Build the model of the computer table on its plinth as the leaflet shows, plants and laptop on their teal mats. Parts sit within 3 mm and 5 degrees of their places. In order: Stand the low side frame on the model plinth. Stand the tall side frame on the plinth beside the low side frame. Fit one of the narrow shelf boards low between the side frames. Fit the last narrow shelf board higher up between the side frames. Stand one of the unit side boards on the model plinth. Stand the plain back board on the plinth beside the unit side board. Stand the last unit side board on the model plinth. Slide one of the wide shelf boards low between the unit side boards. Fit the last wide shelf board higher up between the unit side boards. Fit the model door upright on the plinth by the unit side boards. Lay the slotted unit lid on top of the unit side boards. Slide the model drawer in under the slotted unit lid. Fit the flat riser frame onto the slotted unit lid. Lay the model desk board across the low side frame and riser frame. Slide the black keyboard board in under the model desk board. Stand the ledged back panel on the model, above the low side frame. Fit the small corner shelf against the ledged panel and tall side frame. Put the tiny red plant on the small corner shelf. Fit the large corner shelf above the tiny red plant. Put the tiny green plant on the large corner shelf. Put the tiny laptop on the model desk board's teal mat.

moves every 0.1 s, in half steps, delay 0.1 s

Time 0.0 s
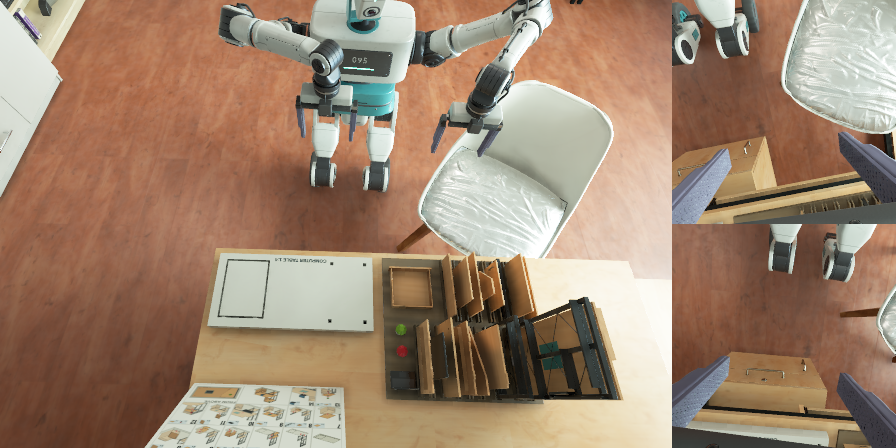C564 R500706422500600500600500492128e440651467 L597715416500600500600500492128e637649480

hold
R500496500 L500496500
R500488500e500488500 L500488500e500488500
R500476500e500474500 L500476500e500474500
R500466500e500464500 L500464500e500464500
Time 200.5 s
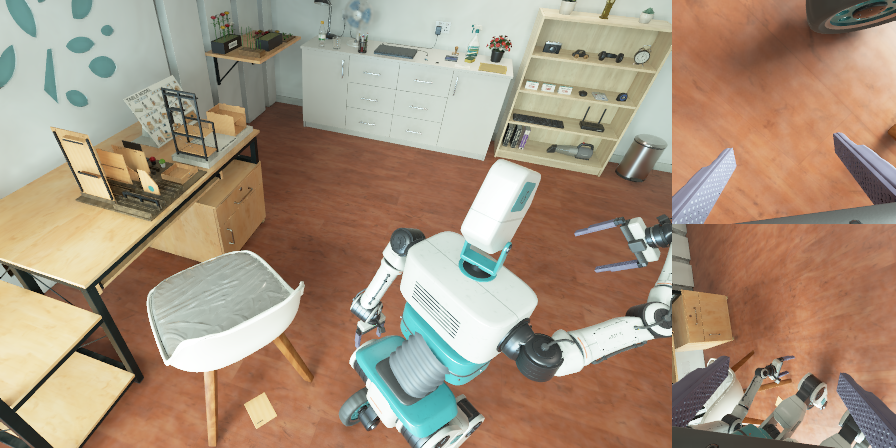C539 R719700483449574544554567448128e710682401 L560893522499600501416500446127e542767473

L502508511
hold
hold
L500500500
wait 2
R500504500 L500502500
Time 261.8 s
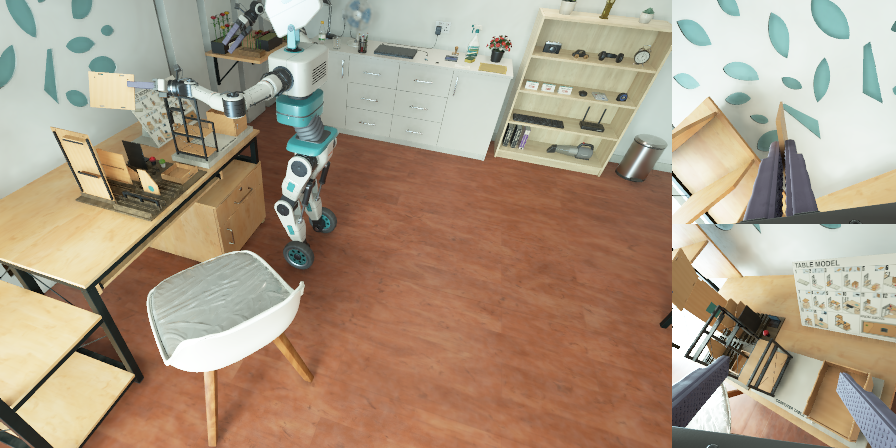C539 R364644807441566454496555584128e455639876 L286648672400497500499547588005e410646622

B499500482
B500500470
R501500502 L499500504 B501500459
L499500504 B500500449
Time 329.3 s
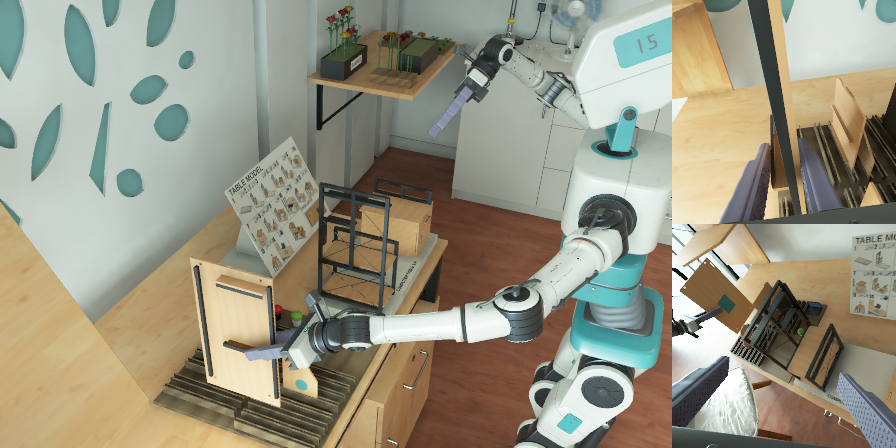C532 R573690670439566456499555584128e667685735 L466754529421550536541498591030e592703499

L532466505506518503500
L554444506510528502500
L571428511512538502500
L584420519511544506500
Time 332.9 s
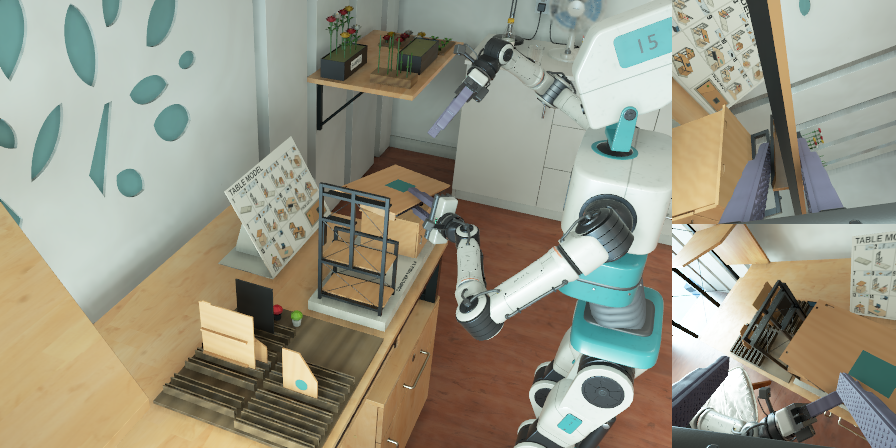C532 R573690670439566456499555584128e667685735 L561748687451503587513401510030e592749553

L490538529514482486500
L494520513
L497506504502498498500
hold
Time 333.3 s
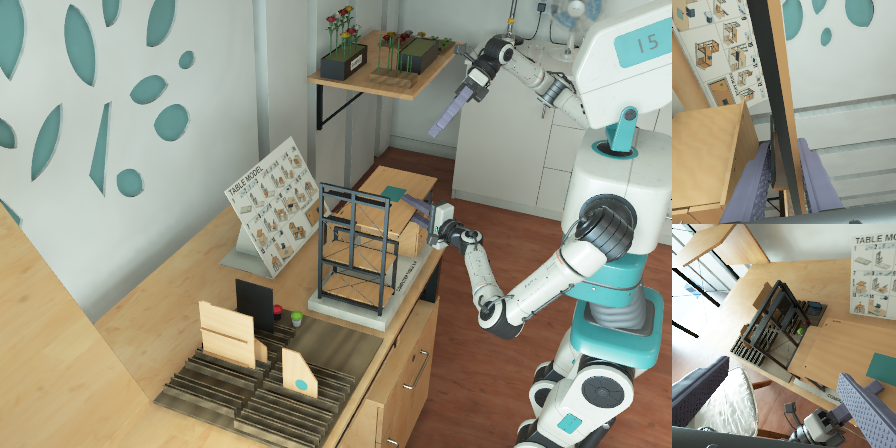C532 R573690670439566456499555584128e667685735 L559757694440500580500400500030e605759565

hold
hold
L500502498
L500508498
L498510500e500500502
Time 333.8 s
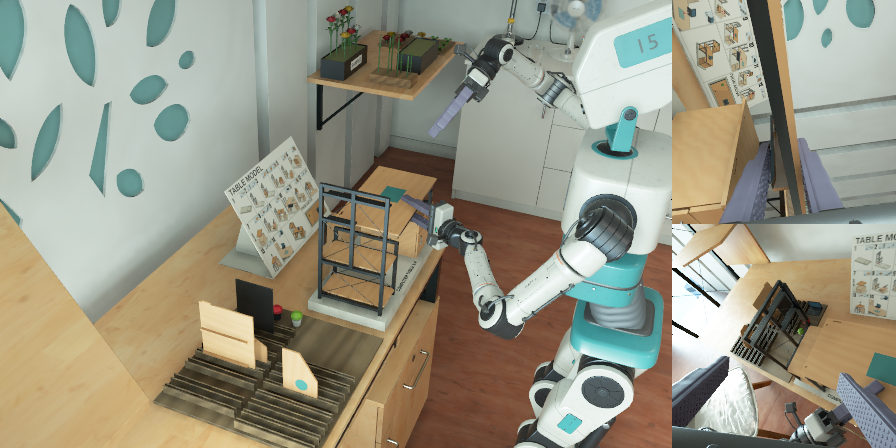C532 R573690670439566456499555584128e667685735 L559758694439500580500400500030e606759565

L500510500502498500500e502500502
L500510500e506502503
L500508500
L500504498
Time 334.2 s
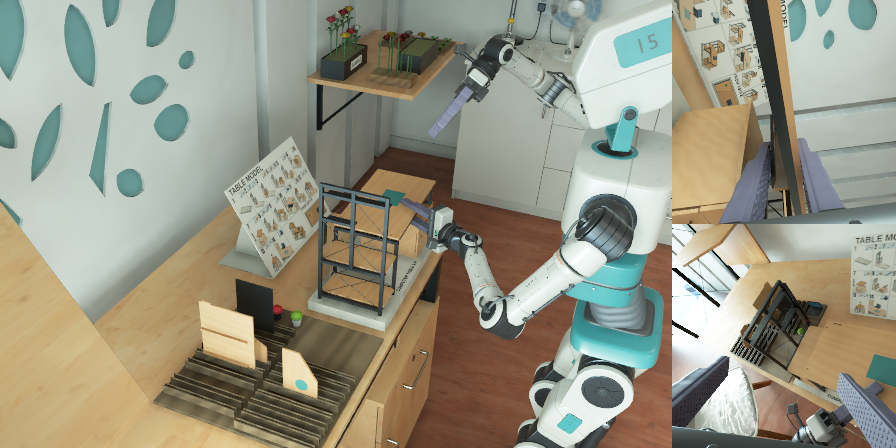C532 R573690670439566456499555584128e667685735 L559760694439500579499400499030e606759565

L500502498
L500502500502500500500
L500502500
hold
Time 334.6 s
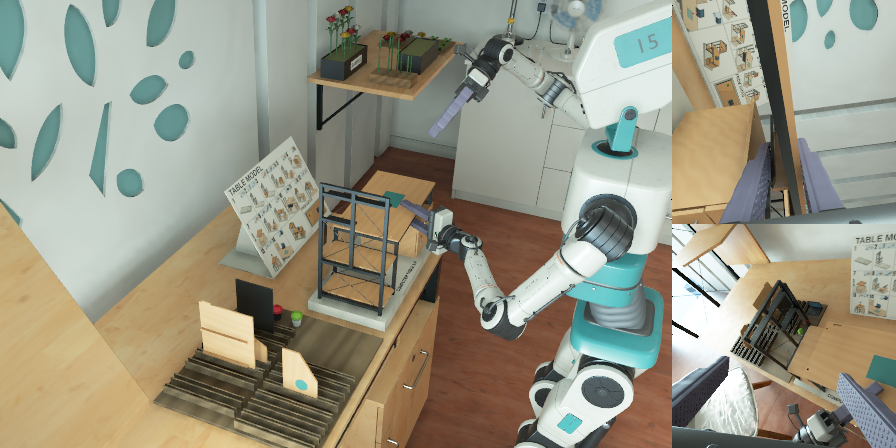C532 R573690670439566456499555584128e667685735 L559762693439500579499400499030e607760565

L500500500502500500500
hold
hold
hold
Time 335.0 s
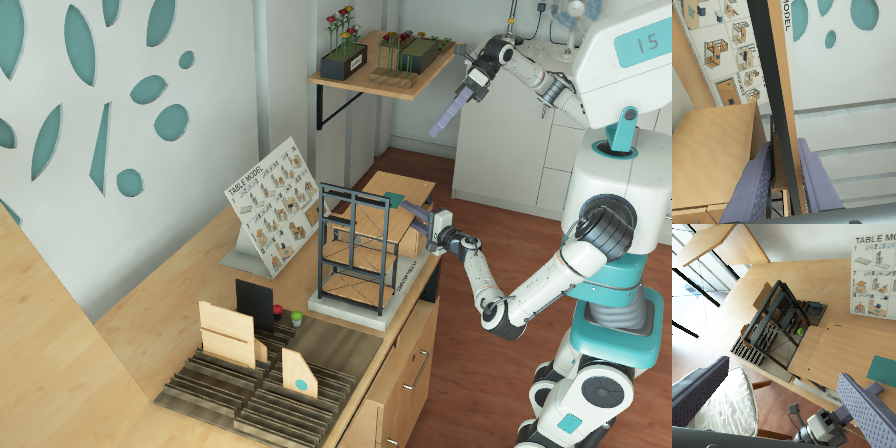C532 R573690670439566456499555584128e667685735 L559762694439499579499400498030e607760565

L500496498502500502500
hold
L498502498
L498504500498498502500
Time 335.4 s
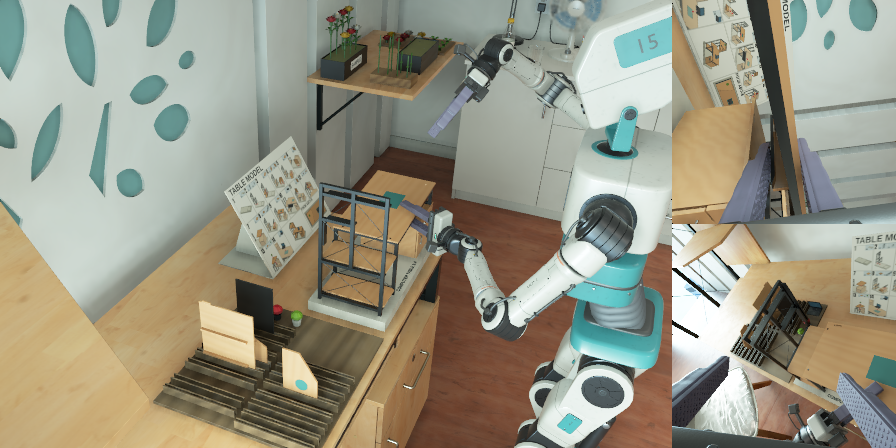C532 R573690670439566456499555584128e667685735 L559762693439498579499400497030e607760565

L500506500
L500504500497500504500
hold
hold
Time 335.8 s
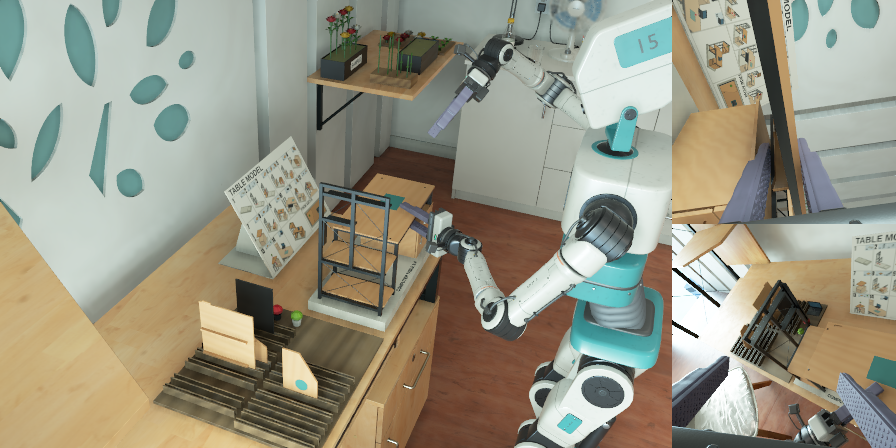C532 R573690670439566456499555584128e667685735 L558764693439500579500400500030e607760565

hold
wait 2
L500498498
hold
hold
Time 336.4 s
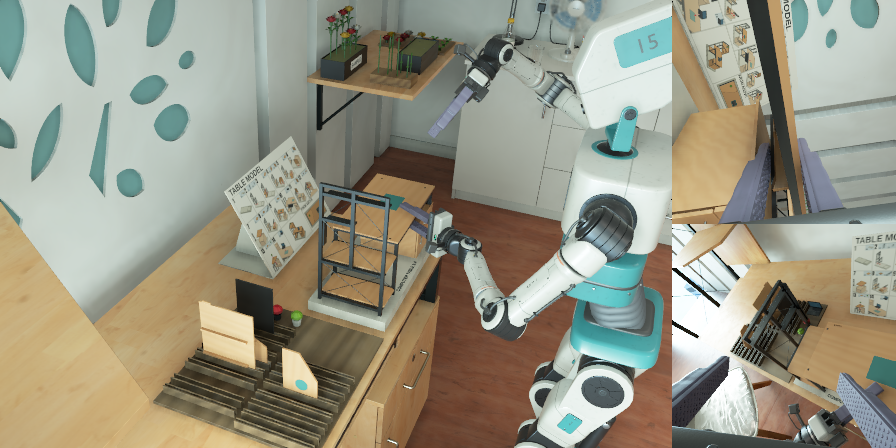C532 R573690670439566456499555584128e667685735 L558764693439500579500400500030e607760565

L500498500
hold
L500498502
L502498502
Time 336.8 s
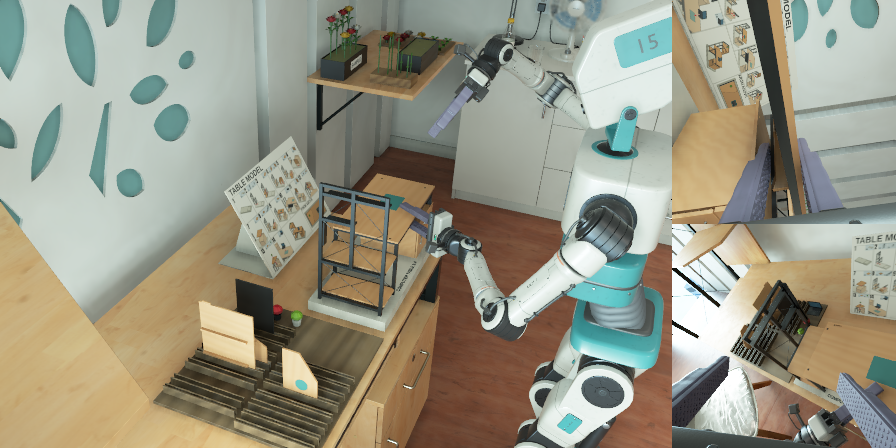C532 R573690670439566456499555584128e667685735 L558764693439500579500400500030e607760565

hold
hold
L500498500500500500510
L500498500500500500508
hold
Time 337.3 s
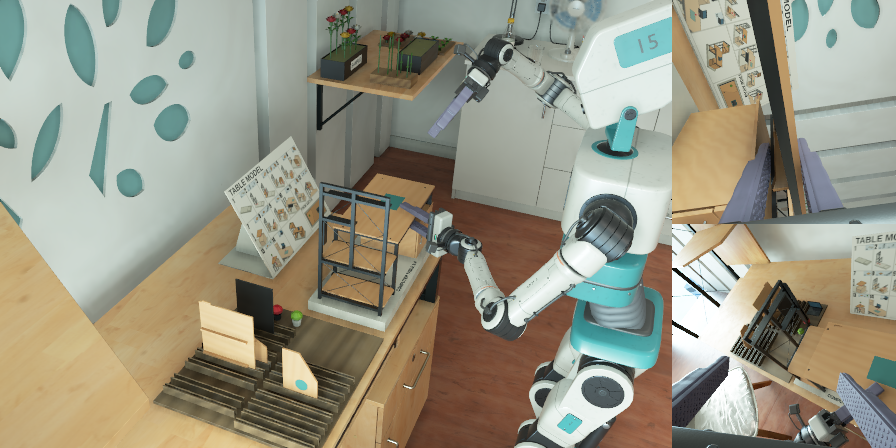C532 R573690670439566456499555584128e667685735 L558764694439500579500400501030e607760565

hold
hold
hold
L500502500
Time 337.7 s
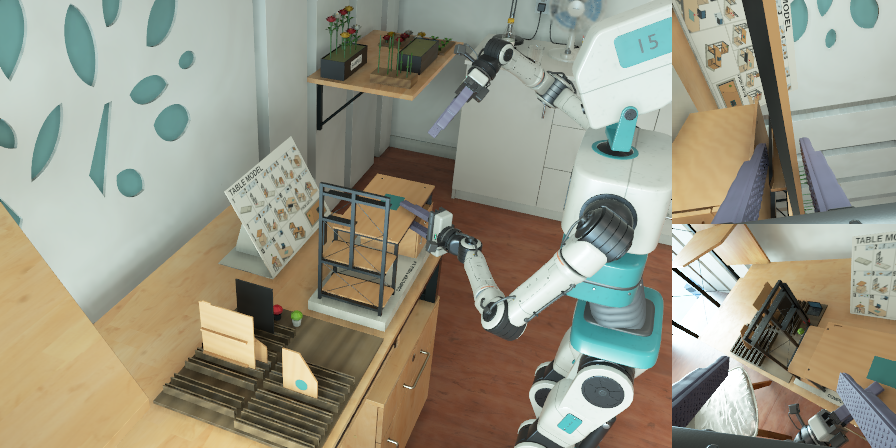C532 R573690670439566456499555584128e667685735 L558763694439500579500400500038e607760565

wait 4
L500502500
hold
hold
L502500498
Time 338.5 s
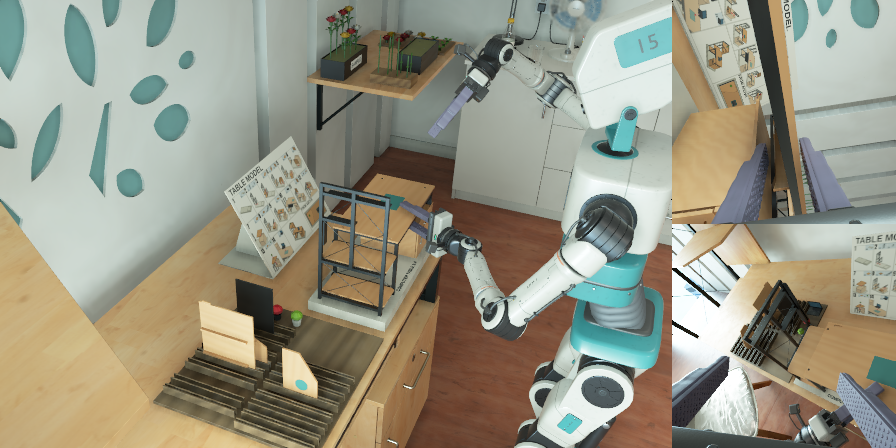C532 R573690670439566456499555584128e667685735 L558764694439500579500400500038e607760565

L508500489
L518500476
L530500460
L539502443500500500481
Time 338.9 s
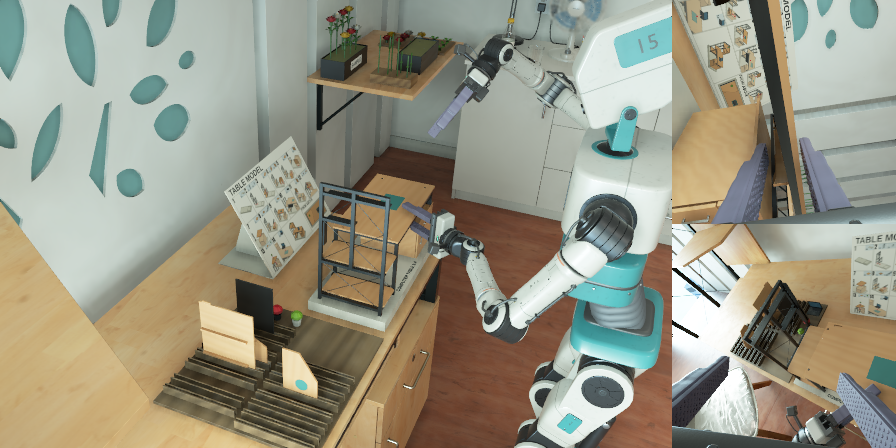C532 R573690670439566456499555584128e667685735 L560764692439500579500400500038e608761563

L535500429493500503500
L525500417487500506500
L507502404478502509500e474476405
L492504392470502514500e461456395
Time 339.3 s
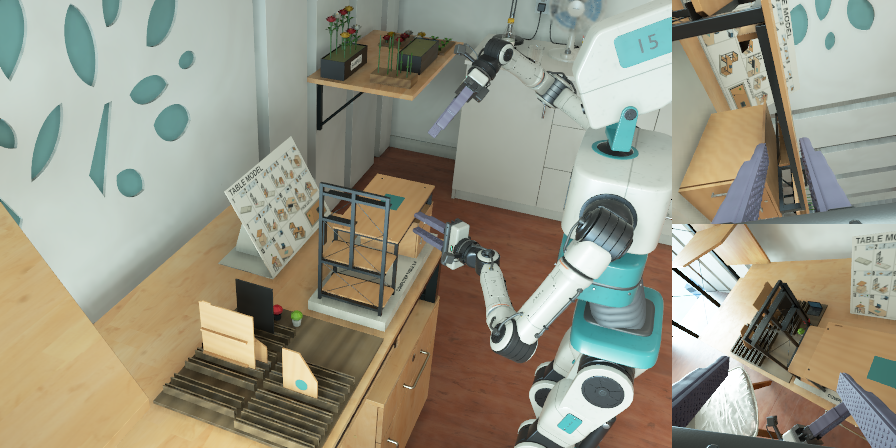C532 R573690670439566456499555584128e667685735 L567764678439502579501400504038e609762547

L483504386465502515500e460440393
L479504384463502515500e465430396
L471506386463500517500e470422402
L458508388461500518500
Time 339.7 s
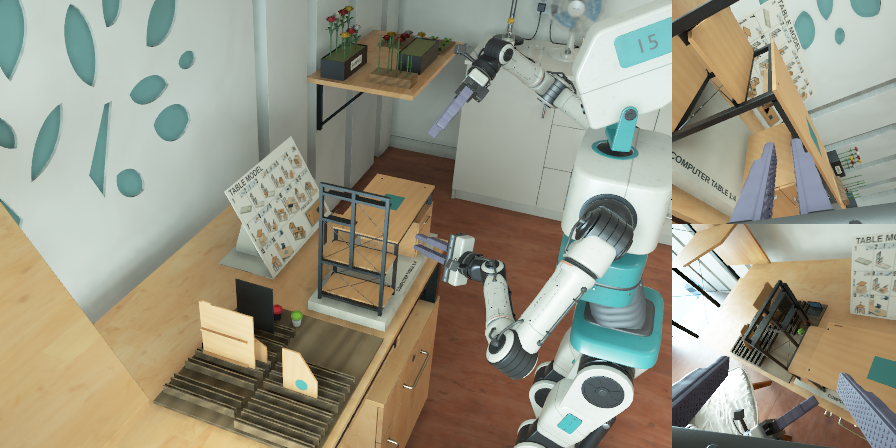C532 R573690670439566456499555584128e667685735 L566765654439515578511404527019e601750523

L445512395460500520500
L435514399460498520500
L430516402459498520500
L427516406459498520500
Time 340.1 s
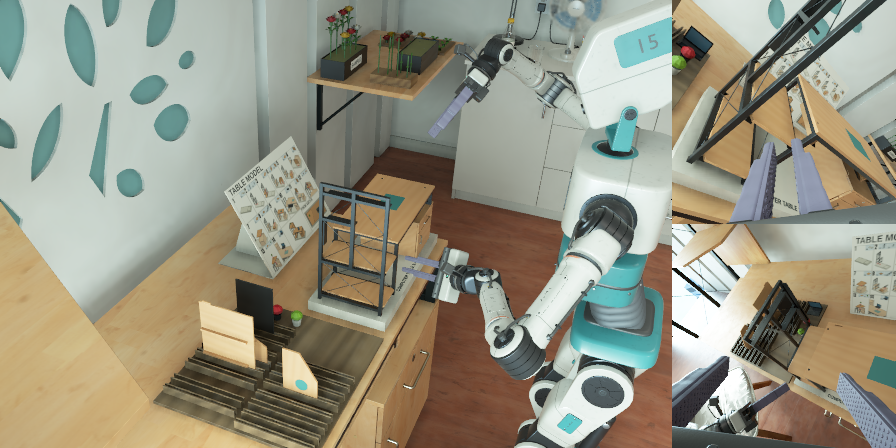C532 R573690670439566456499555584128e667685735 L554767627435530570525422557019e598732506

L418516417460498520500
L409518431463498517500
L398518454465498515500
L389518473468500513500
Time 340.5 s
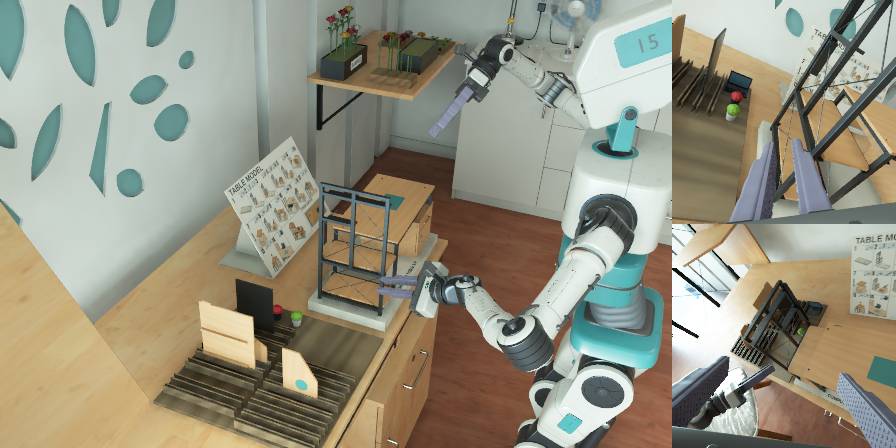C532 R573690670439566456499555584128e667685735 L536771608430540559534447577019e598719499

L383518482470500512500
L381518484470500510500
L381518486470500510500
L382518488470500512500e452490559
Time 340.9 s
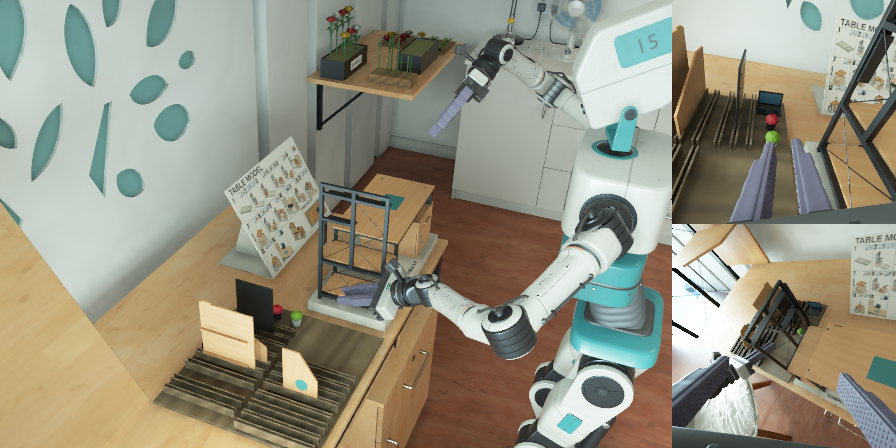C532 R573690670439566456499555584128e667685735 L514775604426545550538467587019e590718506

L388518489470500512500
L397514488472500510500
L423510490481500507500
L448506494487500504500
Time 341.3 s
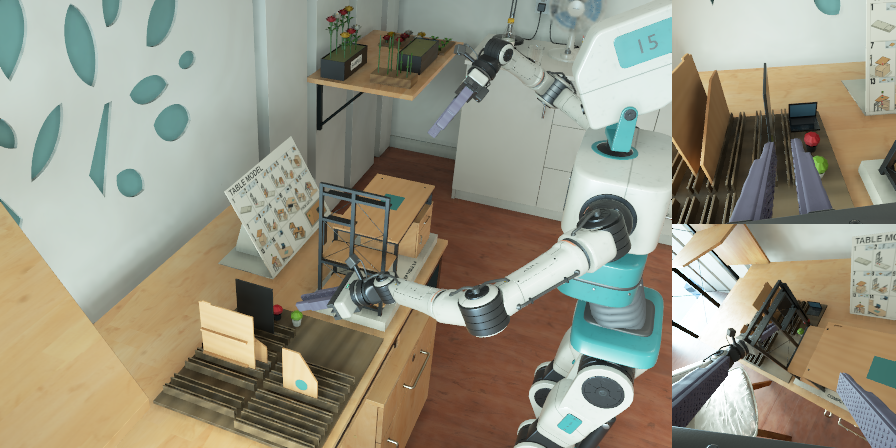C532 R573690670439566456499555584128e667685735 L485779600422550538540493591019e580716520

L476506498493500503500
hold
hold
hold
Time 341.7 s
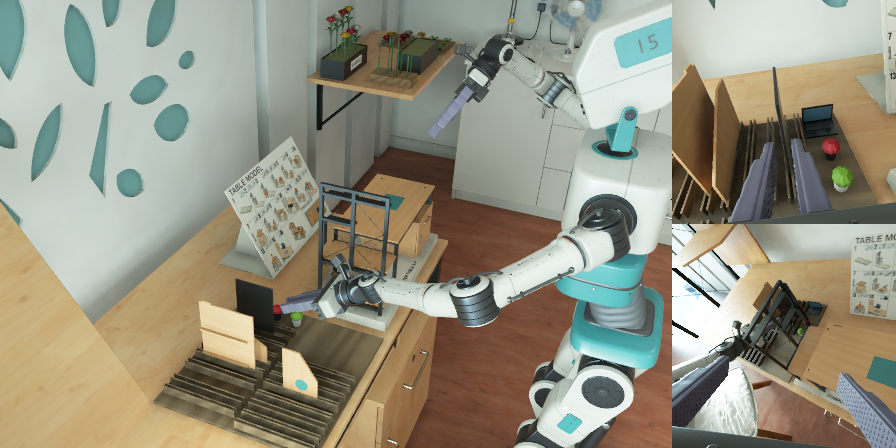C532 R573690670439566456499555584128e667685735 L478780599421550535541499591019e578716525

L500500500
hold
L493504503498498500500
L483512507
L470518514
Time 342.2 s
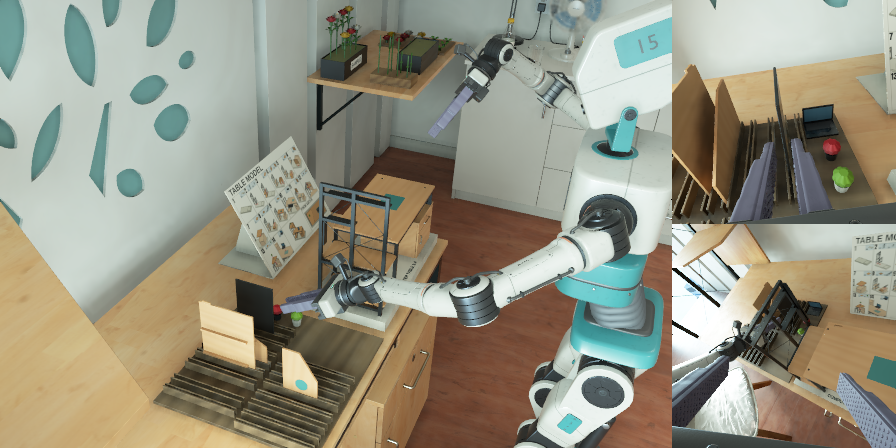C532 R573690670439566456499555584128e667685735 L478780600421550535540500592019e578716526

L459526518
L457526518
L463524517
L474516512
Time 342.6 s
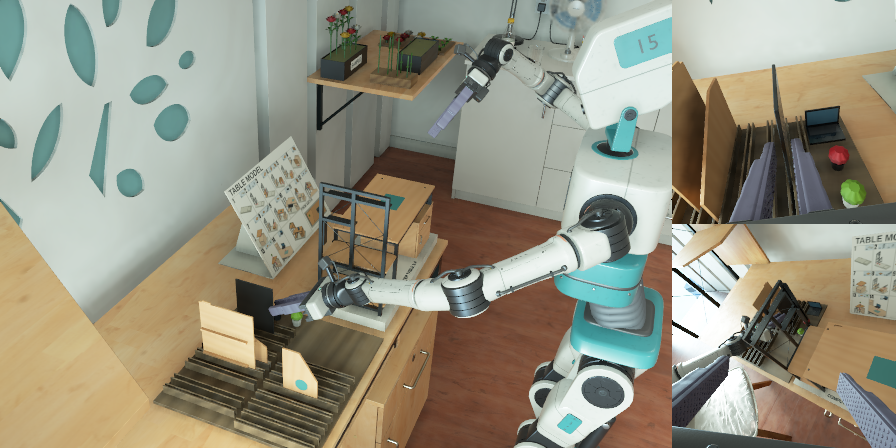C532 R573690670439566456499555584128e667685735 L469785603421550534540500592019e575719536

L485510506
L491504503
hold
hold
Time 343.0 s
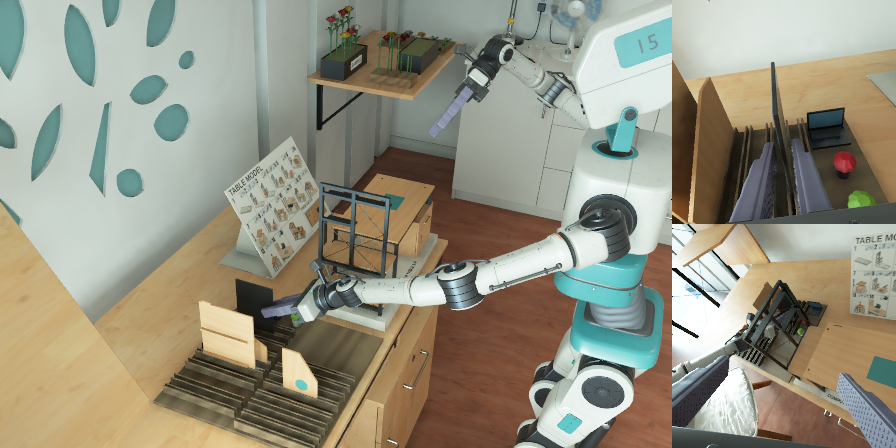C532 R573690670439566456499555584128e667685735 L465788605421550534540500592019e574720544

L500500498500500500481
hold
L500500500
hold
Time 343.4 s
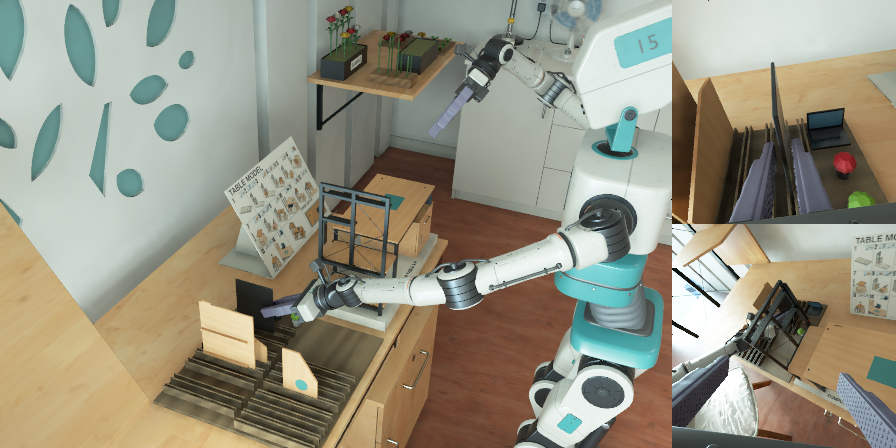C532 R573690670439566456499555584128e667685735 L465788605421550534540500592019e574720544

hold
hold
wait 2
L500486500
L500470500
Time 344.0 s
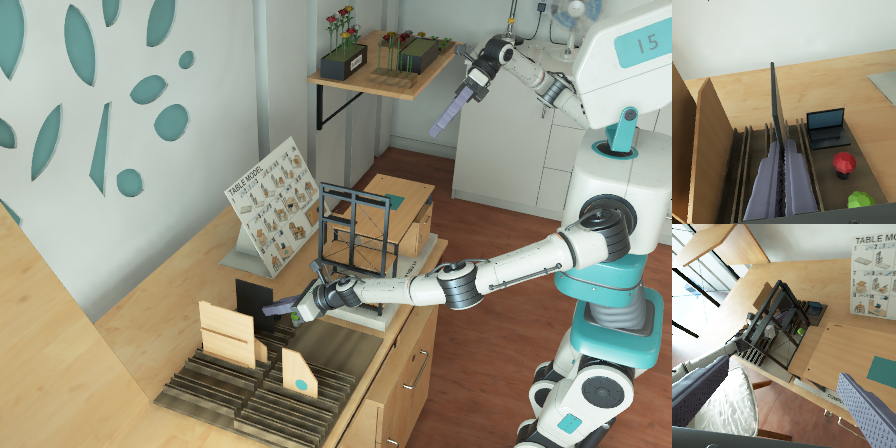C532 R573690670439566456499555584128e667685735 L465788605421550534540500592004e574720544

L500448500
L507436497
L526438492504500499500
L549450485510502500500
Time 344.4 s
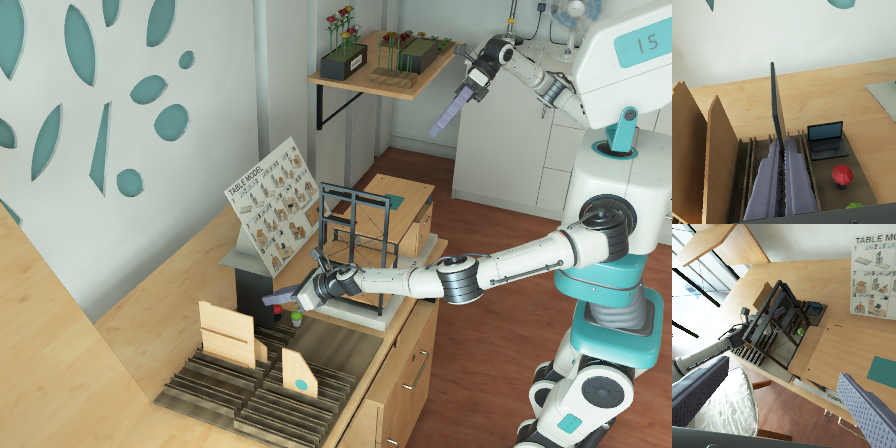C532 R573690670439566456499555584128e667685735 L466778605420550534539500592004e573713539

L574468477518504501500
L598484470524504500500
L610490468526506500500
L614492467526506502500
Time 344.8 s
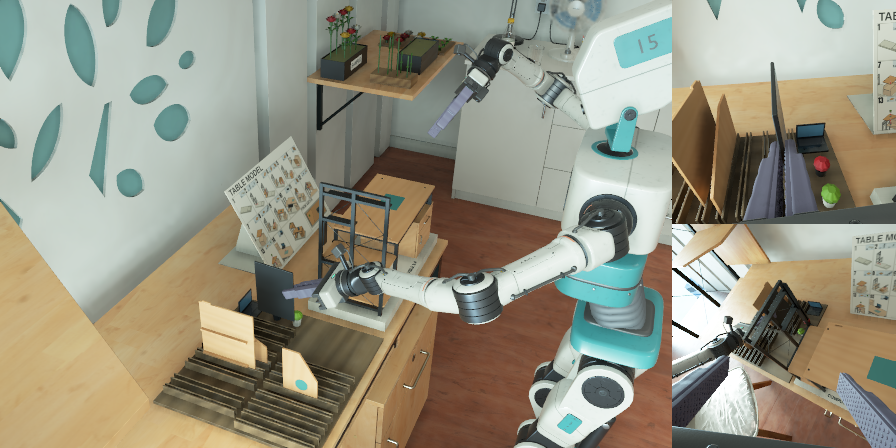C532 R573690670439566456499555584128e667685735 L482770600421546541541489591004e580712518

L615494465526506502500
L615494463526506502500
L615496463526504500500
L616496467526506500500
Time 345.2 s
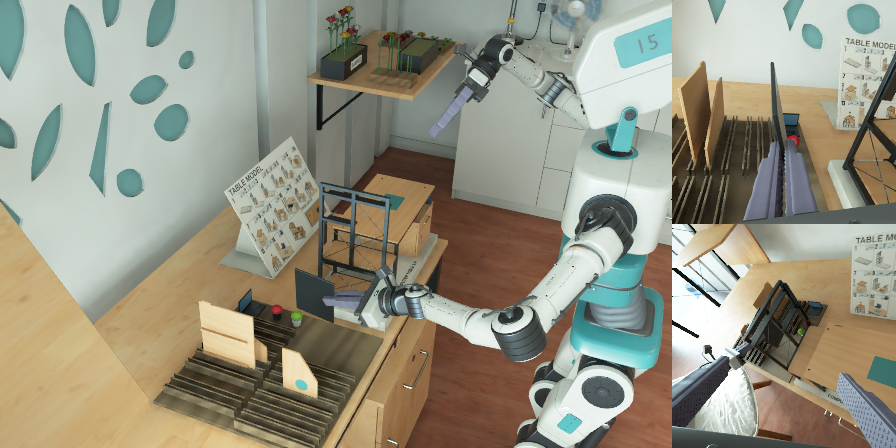C532 R573690670439566456499555584128e667685735 L507769592423536552544472585004e597715498

L614498479525508496500
L614504493526512488500
L614514511526518478500
L615522530525524469500
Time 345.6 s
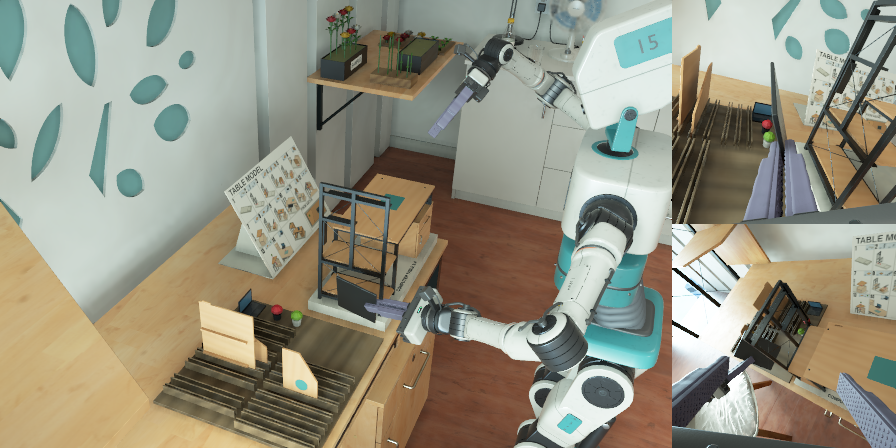C532 R573690670439566456499555584128e667685735 L530768587426529561547457577004e609709487

L613524542524526465500
L610524549524526463500
L598518560526520465500
L582508573527512470500
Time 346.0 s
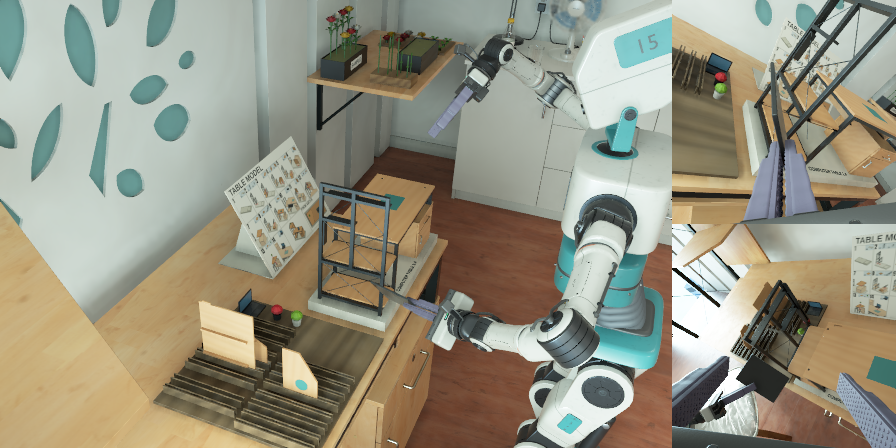C532 R573690670439566456499555584128e667685735 L558773595448531580545430556004e611706485

L563494591528502474500e488572528
L547486602530492476500
L538480609532486479500
L536482611531484481500
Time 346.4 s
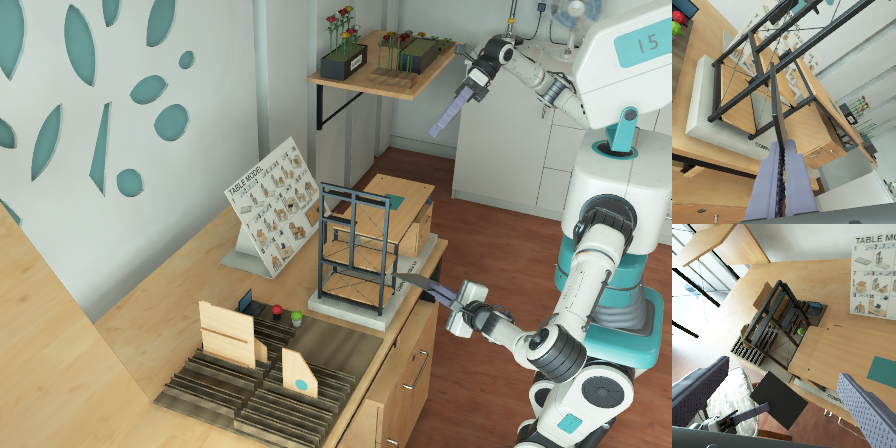C532 R573690670439566456499555584128e667685735 L572772615455522587529412537004e609721491

L534480610531484481500
L534480608531486481500e512606595
L533482602529486480500
L530482594527488484500
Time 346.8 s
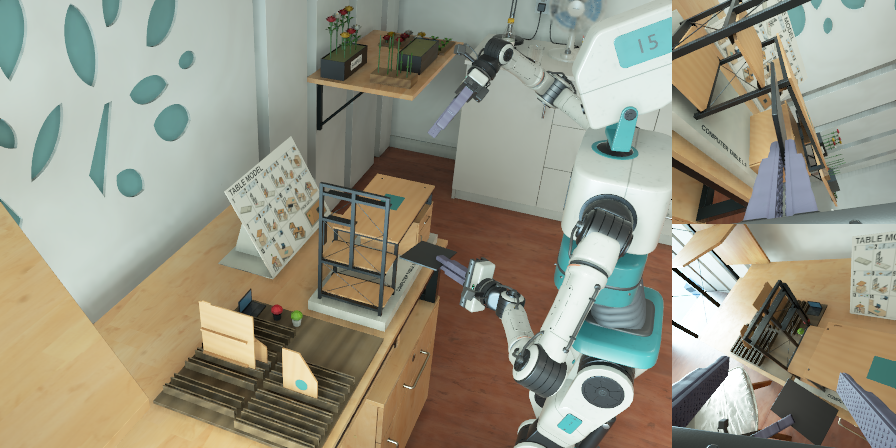C532 R573690670439566456499555584128e667685735 L580768640447508584511402517004e611747509

L523486572520490487500
L515490549514494490500
L509496524
hold
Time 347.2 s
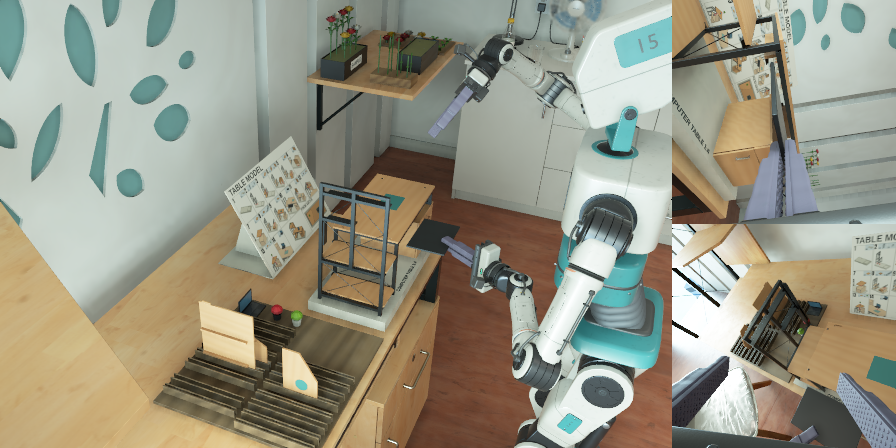C532 R573690670439566456499555584128e667685735 L585765655441501581501400502004e617761527

hold
hold
L498498502502500500500
L493498503
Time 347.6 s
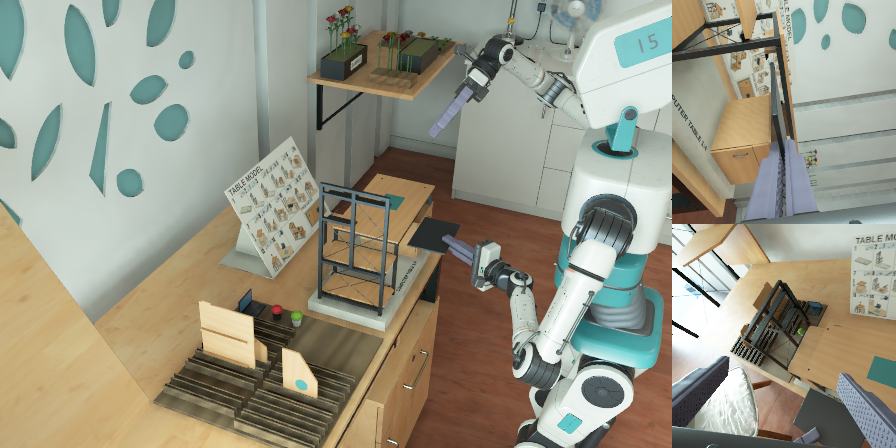C532 R573690670439566456499555584128e667685735 L585765657441501581499400501004e617761528

L489498504502498502500
L487498504
L485500506
L483500507
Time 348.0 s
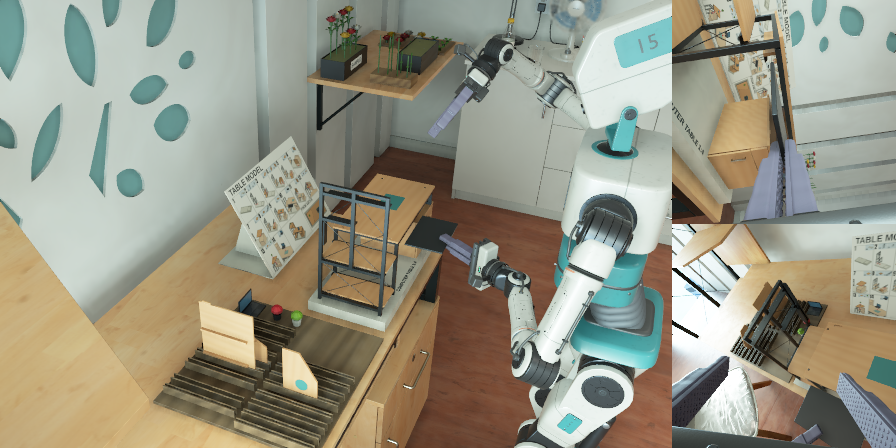C532 R573690670439566456499555584128e667685735 L583765658440499580500400500004e617762529

L480500509
L478500509
L476500511
L472500512e480496513
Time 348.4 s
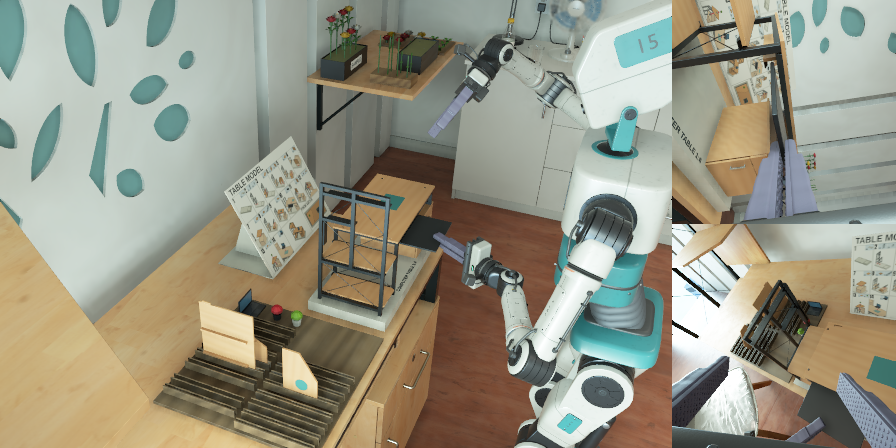C532 R573690670439566456499555584128e667685735 L579765660440500580500400500004e615761531

L463500515
L457500518
L457500520
L461502518
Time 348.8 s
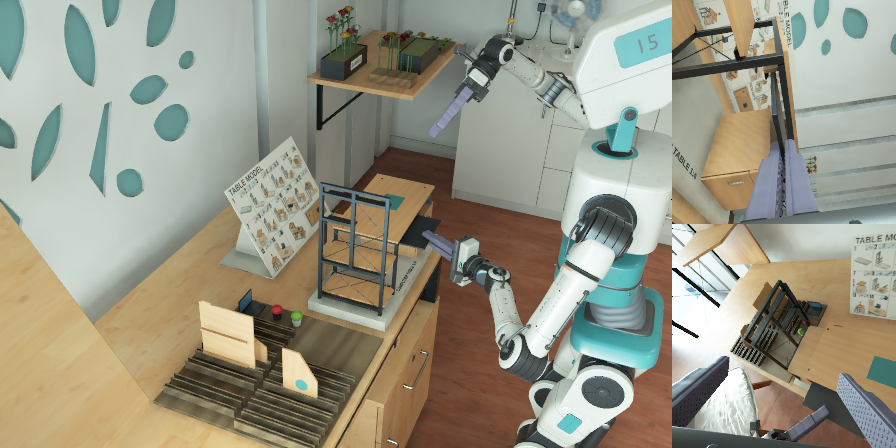C532 R573690670439566456499555584128e667685735 L571765663440499580500400499004e611760534

L468502513
L476502509
L487502506
L493502503
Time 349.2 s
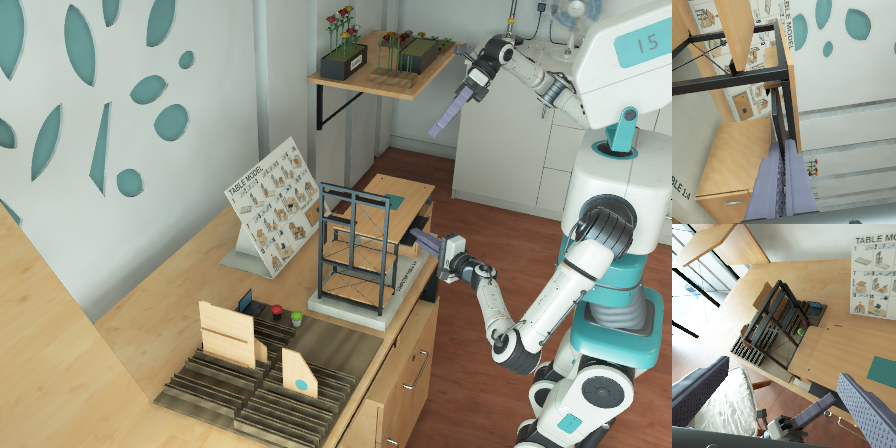C532 R573690670439566456499555584128e667685735 L563766666440500580500400500004e608760537

hold
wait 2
L500500500500500500510
hold
hold
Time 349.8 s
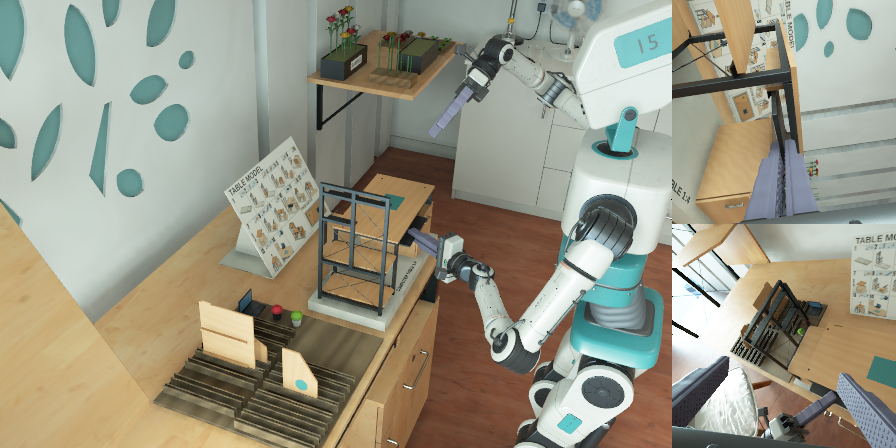C532 R573690670439566456499555584128e667685735 L563766667440500580500400500004e608760538

hold
hold
L500498500
L503498496
L508498489
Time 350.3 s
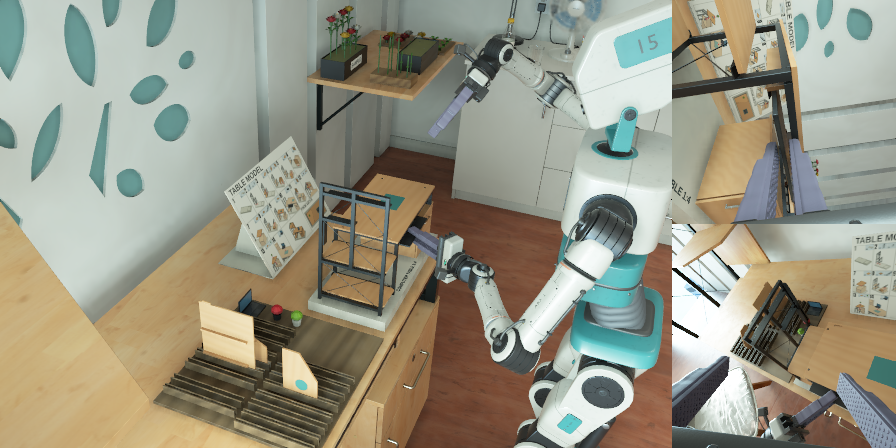C532 R573690670439566456499555584128e667685735 L563766667440500580500400500014e608760538

L518500476
L526502465
L529502466e511496465
L530502474e510496475
